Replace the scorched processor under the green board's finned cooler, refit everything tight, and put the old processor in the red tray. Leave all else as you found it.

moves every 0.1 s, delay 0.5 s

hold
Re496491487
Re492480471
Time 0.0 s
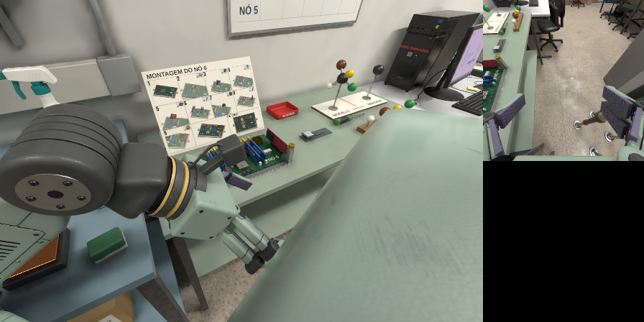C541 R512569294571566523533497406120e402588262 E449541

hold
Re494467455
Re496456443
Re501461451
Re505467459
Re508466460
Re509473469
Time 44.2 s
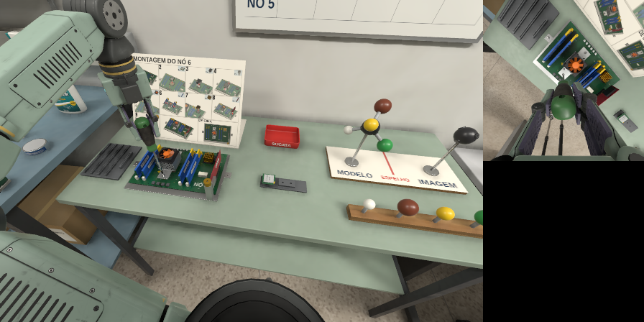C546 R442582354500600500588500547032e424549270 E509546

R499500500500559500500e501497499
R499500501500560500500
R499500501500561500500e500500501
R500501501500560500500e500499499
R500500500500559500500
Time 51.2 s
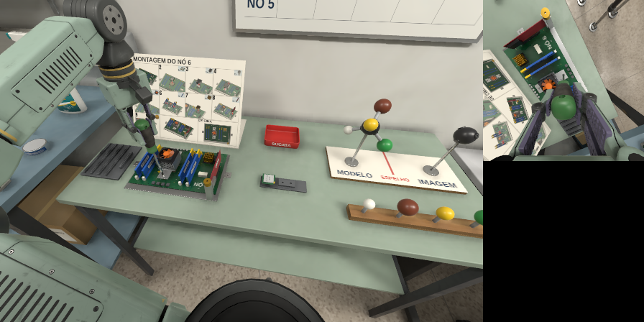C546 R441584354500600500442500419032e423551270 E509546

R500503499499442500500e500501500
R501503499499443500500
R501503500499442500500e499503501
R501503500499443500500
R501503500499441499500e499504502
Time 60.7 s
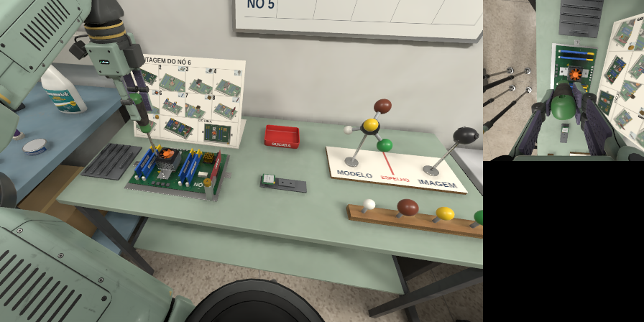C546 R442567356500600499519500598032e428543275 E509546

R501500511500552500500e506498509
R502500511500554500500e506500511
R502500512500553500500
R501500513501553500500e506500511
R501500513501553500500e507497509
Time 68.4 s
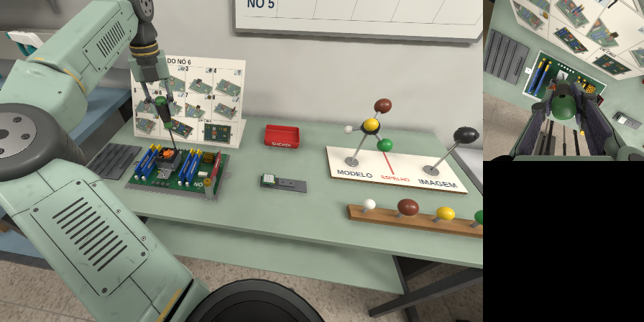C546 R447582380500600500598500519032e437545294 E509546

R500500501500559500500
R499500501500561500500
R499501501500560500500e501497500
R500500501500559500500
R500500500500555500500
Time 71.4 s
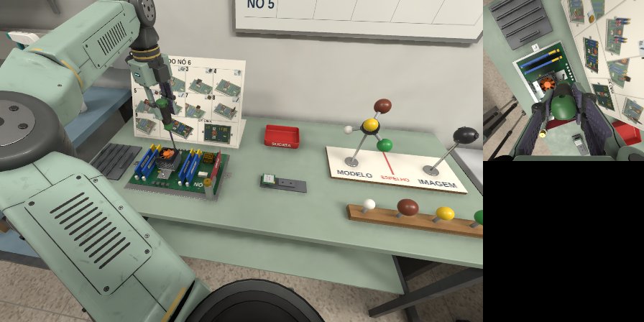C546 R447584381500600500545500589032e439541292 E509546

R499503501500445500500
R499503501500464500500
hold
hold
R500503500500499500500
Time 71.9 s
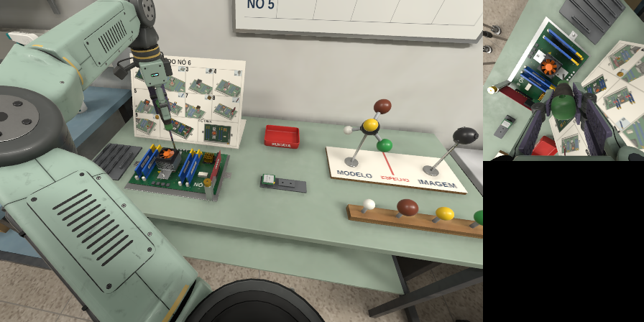C546 R447585381500600500445500583032e440540293 E509546

hold
R500502501500503500500
R500498501500519500500
R501493500500537500500
R501492500500550500500
R501496499500557500500
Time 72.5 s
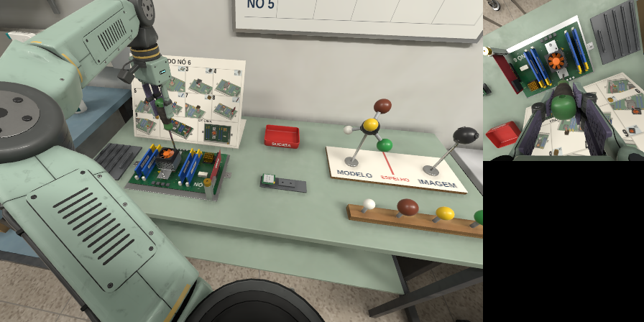C546 R446584381500600500416500554032e440538292 E509546

R501500499500560500500
R500501499500560500500
R500501499500560500500
R500500499500560500500
R500500499500561500500
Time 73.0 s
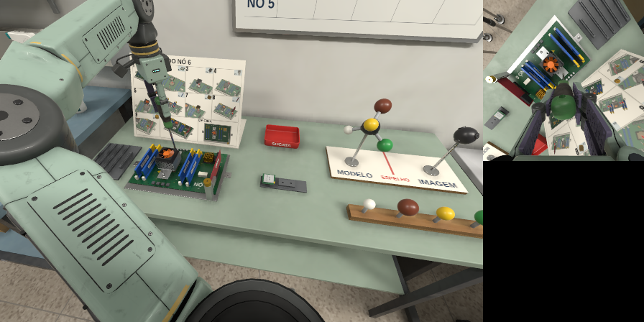C546 R447582381500600500450500587032e440540293 E509546

R500500499500560500500
R500501499500561500500
R499500499500560500500
R499500500500560500500
R499500500500559500500
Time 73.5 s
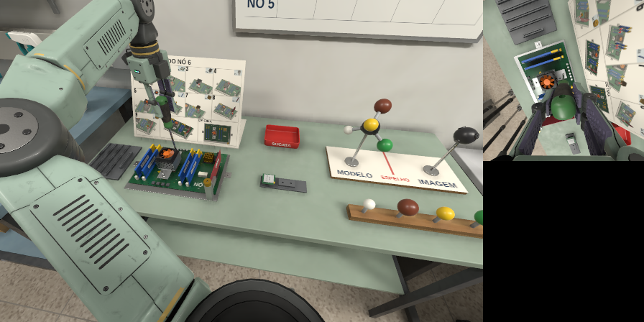C546 R447582381500600500556500583032e438544294 E509546

R499500500500559500500
R499500500500560500500
R499501500500559500500
R499501501500561500500
R500500501500560500500e502495501
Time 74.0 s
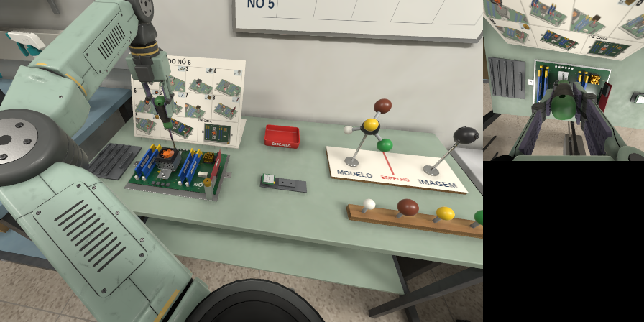C546 R446583380500600500599500485032e437548294 E509546

R500500501500560500500
R499499500500560500500
R499501501500555500500
R500505501500535500500
R501507500
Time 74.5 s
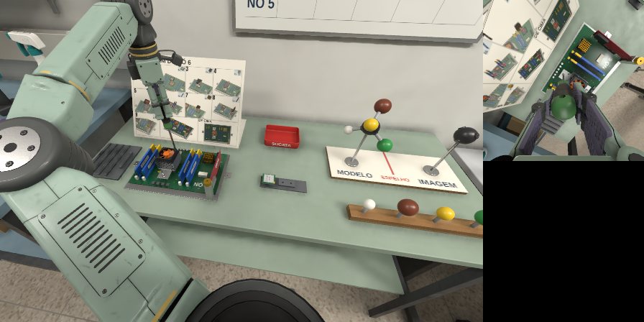C546 R446583380500600500529500404032e436551295 E509546

R500505500500494500500
R500503499500481500500
R500503499500464500500
R500503499500450500500
R500503500499443499500
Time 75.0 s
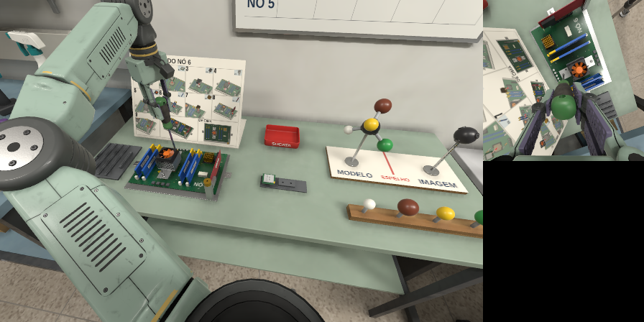C546 R446584381500600500438500421032e436552296 E509546

R500503500499442499500
R501503499499442500500
R501503499500442500500
R501503499500441500500
R501503500499442499500
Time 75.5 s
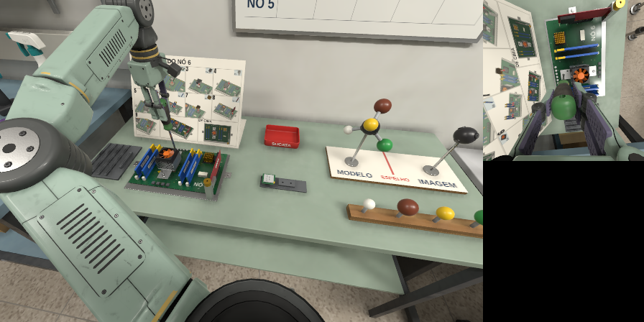C546 R446584381500600501480501402032e436551295 E509546

R501503500499442500500
R502503500499443500500
R501503500500443500500e500499500
R501503501500441499500
R501503501500442499500
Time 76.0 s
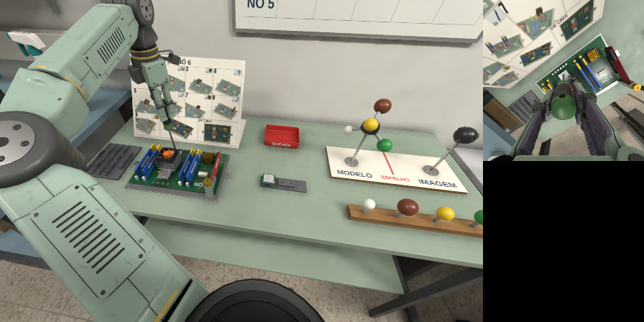C546 R446584380500600501576501435032e436548294 E509546

R501503501500442499500
R501503501500443500500
R501503502500441499500
R500503502500443499500
R500503502500441499500
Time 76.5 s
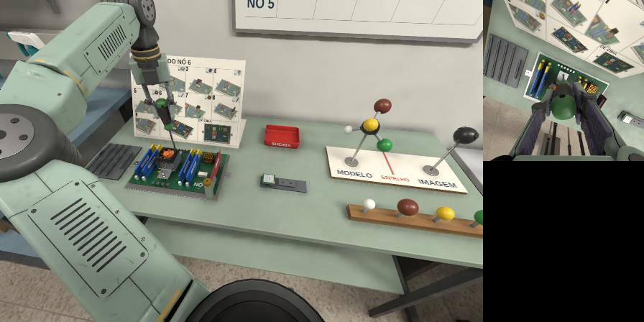C546 R447584380499600500594500535032e437545293 E509546

R500503501500443500500e502496499
R500503501500442500500
R499503501500443500500e498504501
R499503501500445500500
R500503501500466500500
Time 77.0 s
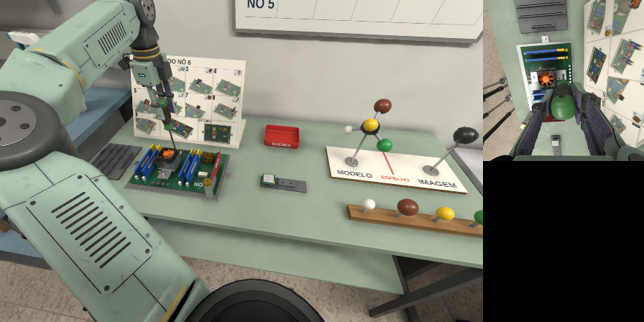C546 R447584381500600500514500599032e439541293 E509546

R500503501500487500500
hold
hold
R500497500500518500500
R500493500500539500500
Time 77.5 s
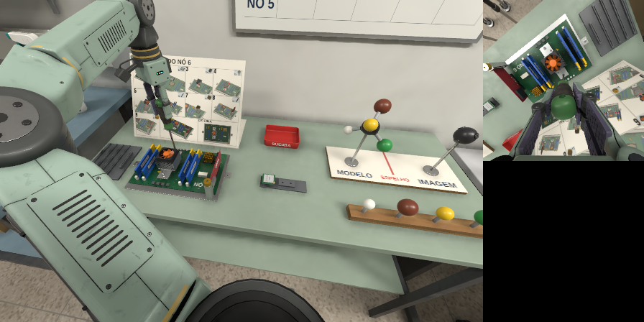C546 R446584381500600500422500563032e440540293 E509546

R501493500500551500500
R501497499500556500500
R501500499500558500500
R500501499500561500500
R500500499500561500500
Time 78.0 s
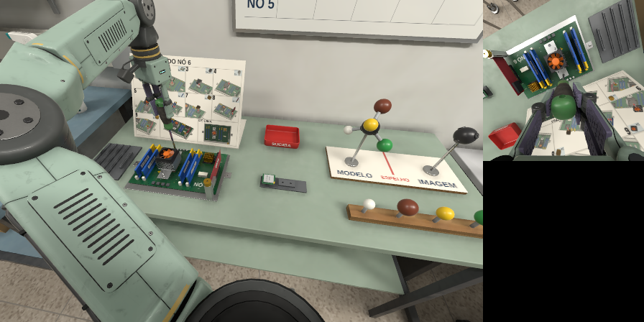C546 R447584381500600500422500563032e440539293 E509546

R500500499500560500500
R500500499500560500500
R500500499500559500500
R500501499499560500500
R499500499500561500500
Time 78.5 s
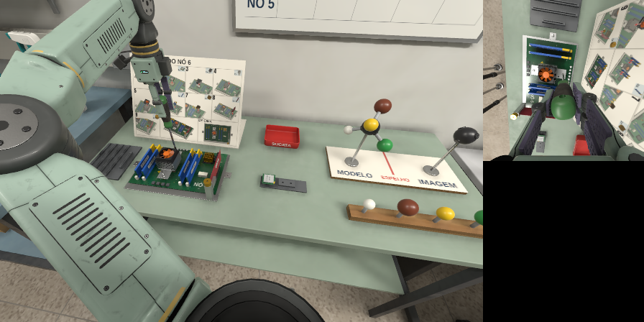C546 R447582381500600500515500599032e438543293 E509546

R499500500500561500500
R499500500500561500500
R499500500500559500500
R499500500500560500500
R499500500500560500500
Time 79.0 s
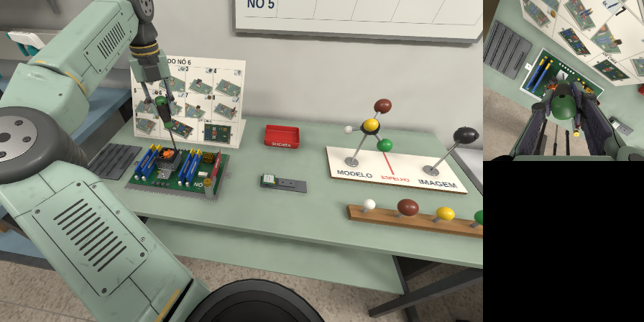C546 R447582380500600500595500530032e437547294 E509546

R499501501500559500500e501497500
R499500501500561500500
R499499500500561500500
R500500501500559500500
R500501501500556500500
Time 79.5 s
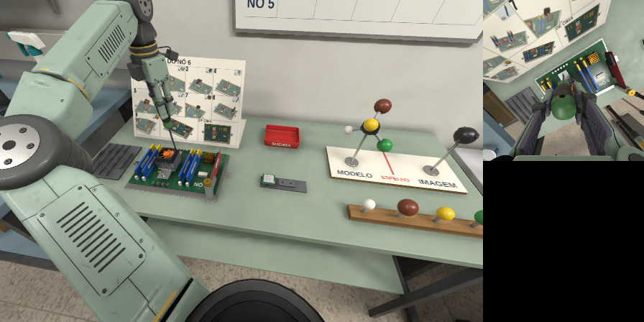C546 R446583380500600500568500426032e436550295 E509546

R500504501500535500500
R500508500500513500500e499498497
R500507500500493500500e500491495
R500503499500480500500
R500503500499464500500
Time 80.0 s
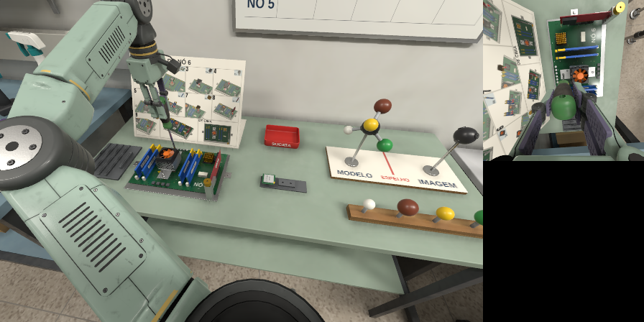C546 R446583381500600500463500407032e436551296 E509546

R500503500499451500500
R500503499499445500500
R500503499500442500500
R501503499500442500500
R501503499499441500500
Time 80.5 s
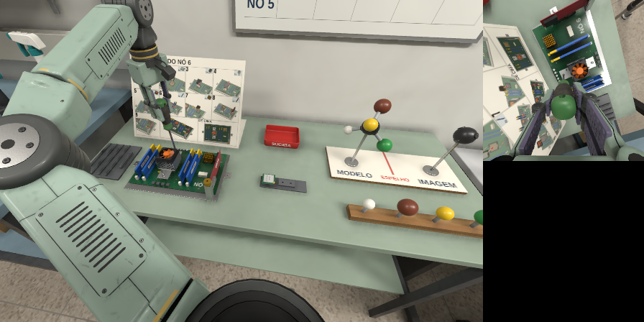C546 R446584381500600501448501415032e436549295 E509546

R501503500499442500500e501498500
R501503500499442499500
R501503500500442499500
R502503500500441500500
R502503500500443500500
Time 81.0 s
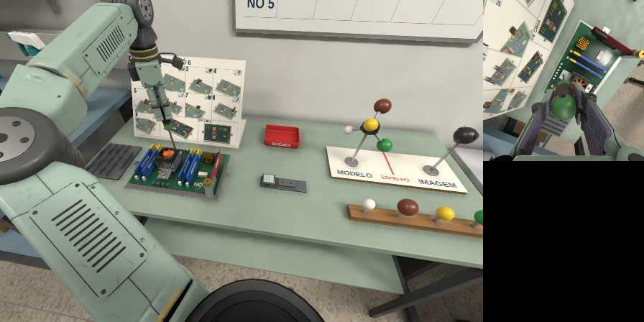C546 R446584380500600501543501409032e437546293 E509546

R501503501500443499500
R501503501500443499500
R501503501500442499500
R501503501500442500500e500501501
R501503501500442499500
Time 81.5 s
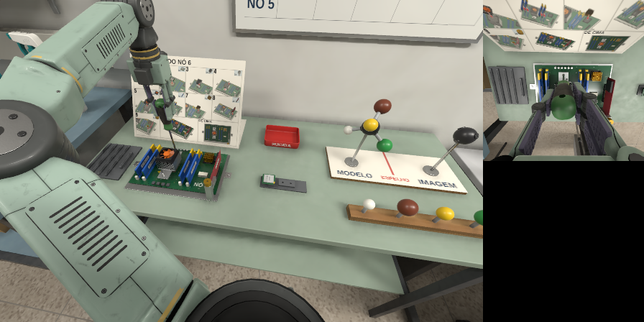C546 R446584380499600501600501494032e438543293 E509546

R500503502500442499500
R500503502500443499500e502498501
R500503502500441500500e498506502
R500503501500443500500
R499503501500442500500
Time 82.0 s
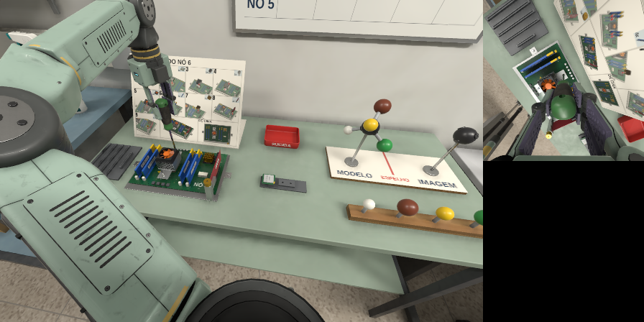C546 R447584381499600500554500584032e439540292 E509546

R499503501500446500500e502496498
R500503501500465500500
hold
R500503500500497500500
hold
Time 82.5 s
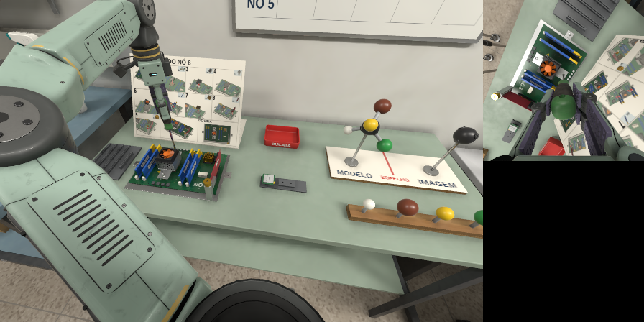C546 R447584381500600500453500588032e440540293 E509546

R500502500500502500500
R500497501500519500500
R500493500500537500500
R501493500500550500500
R501497499500557500500
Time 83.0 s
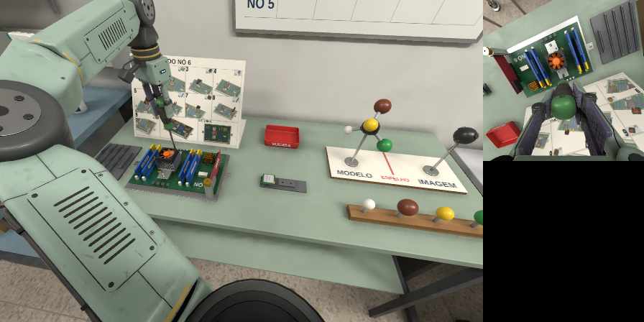C546 R446584381500600500416500554032e441538293 E509546

R501500499500559500500
R500500499500560500500
R500500499500559500500
R500500499500560500500
R500501499500559500500
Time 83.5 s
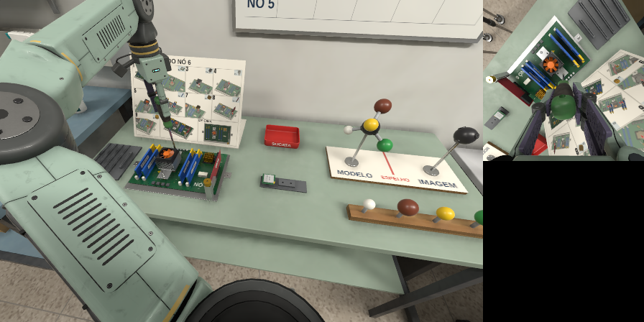C546 R446582381500600500450500587032e440539293 E509546

R500500499500560500500
R500500500500561500500
R499500500500559500500
R499500500500561500500
R499500499500560500500
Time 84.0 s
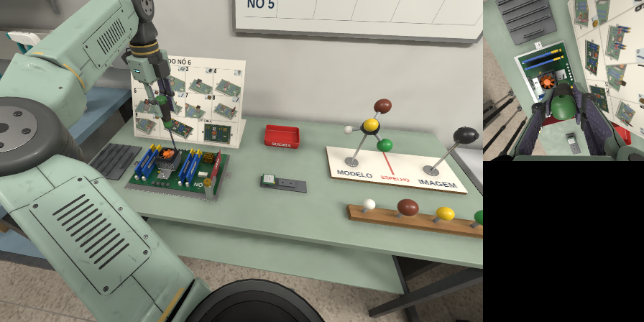C546 R447582381500600500556500583032e438544294 E509546

R499501500500560500500
R499500500500560500500
R500500500500560500500
R499500501500560500500
R499500501500559500500e502496501
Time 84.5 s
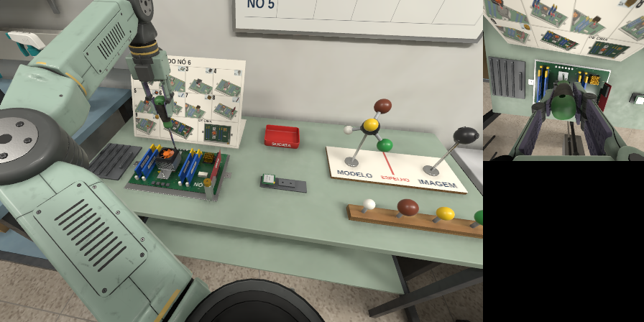C546 R446582380500600500599500485032e437548294 E509546

R500500501500560500500
R500500500500561500500
R500502501500555500500
R500505501500535500500
R500507500
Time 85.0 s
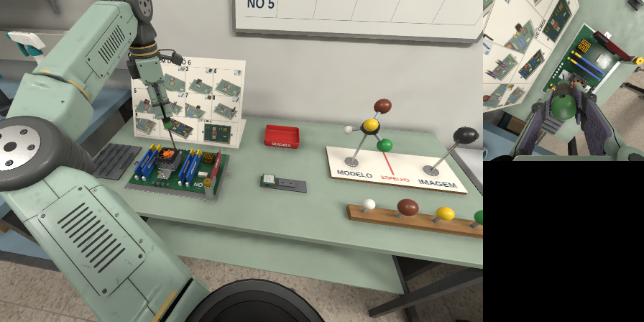C546 R446583380500600500530500404032e436551296 E509546

R500505499500494500500
R500503500500481500500
R500503500500464500500
R500503499500450500500
R500503499500444500500
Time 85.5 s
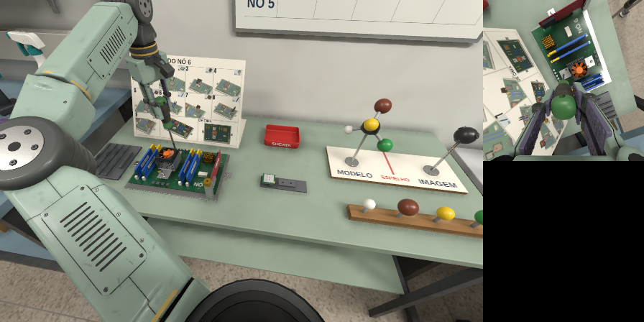C546 R446583381500600500438500421032e436552296 E509546

R500503500499442499500
R500503500499441499500
R501503499500441500500
R501503499500442500500
R501503500499442500500
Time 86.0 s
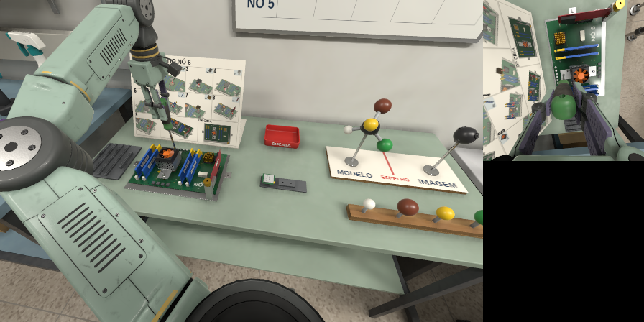C546 R446584381500600501480500402032e436551295 E509546

R501503500499443499500
R501503500499443500500
R501503500499443500500e501498500
R501503500500442499500
R501503500500443499500
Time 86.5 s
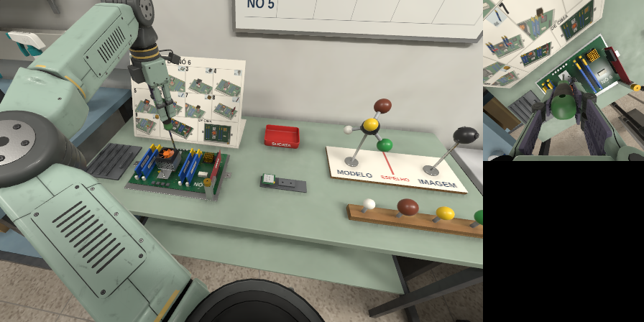C546 R446584380500600501577501436032e436548294 E509546

R501503501500442499500
R501503502499442499500
R501503502500442499500
R501503501500443500500
R500503501500443500500
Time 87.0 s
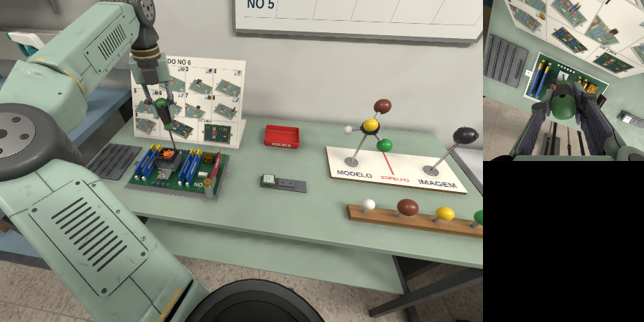C546 R446584380499600500594500535032e437545293 E509546

R500503502500442500500e502498500
R499503501500443500500
R499503501500441500500e498505500
R499503501500446500500
R499503501500465500500
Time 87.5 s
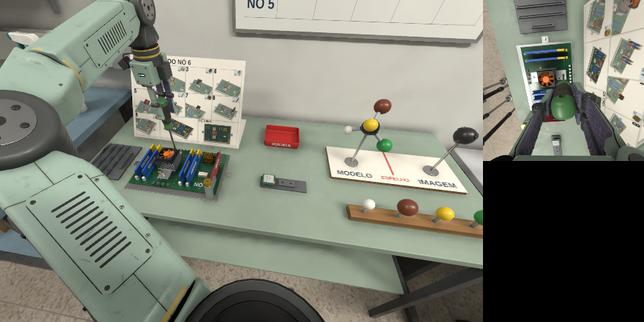C546 R447584381500600500515500599032e439540293 E509546

hold
R500503500500497500500
hold
hold
R500497500500519500500
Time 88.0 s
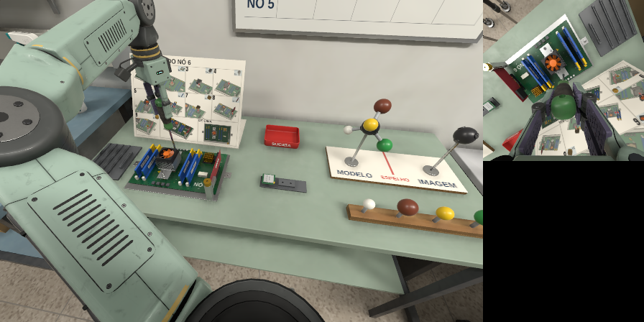C546 R446584381500600500422500563032e440540293 E509546

R500493500500539500500
R500493500500551500500
R501497499500557500500
R501500499500561500500
R500500499500560500500
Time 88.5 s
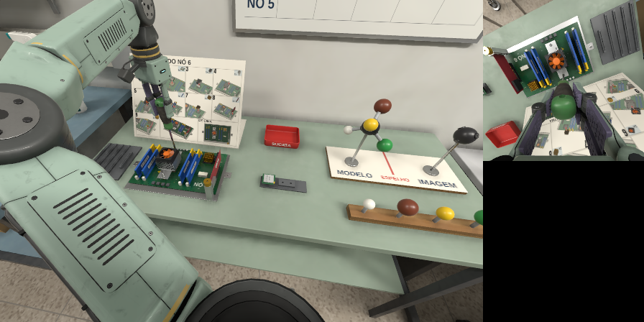C546 R446584381500600500416500554032e440539293 E509546

R500500499500559500500
R500500499500559500500
R500501500500560500500
R500500500500560500500
R500500499500560500500
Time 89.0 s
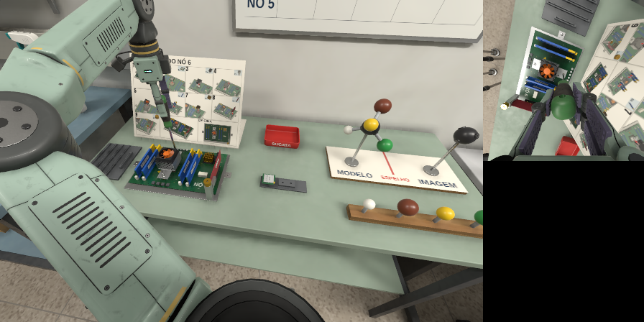C546 R447582381500600500493500600032e439542293 E509546

R499500499500560500500
R499500499500560500500
R499500500500560500500
R499500500500560500500
R499500500500561500500
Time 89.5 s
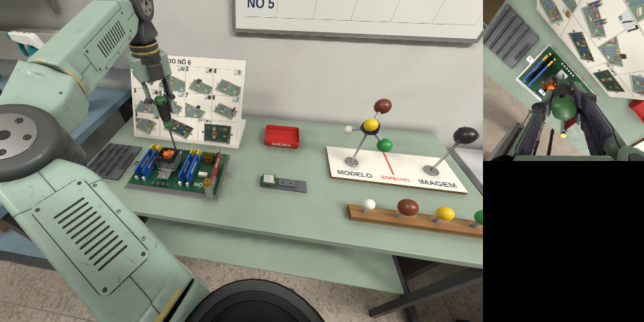C546 R447582381500600500586500551032e437546294 E509546

R499501500500561500500
R499501501500561500500e501497500
R500500501500560500500
R500499500500560500500
R500501501500560500500
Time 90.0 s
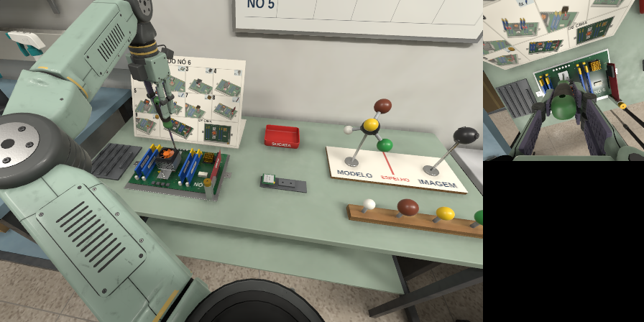C546 R446582380500600500583500444032e436550295 E509546

R500501501500555500500
R500504501500534500500
R500507500e499498497
R500506500500494500500e500491494
R499503499500481500500
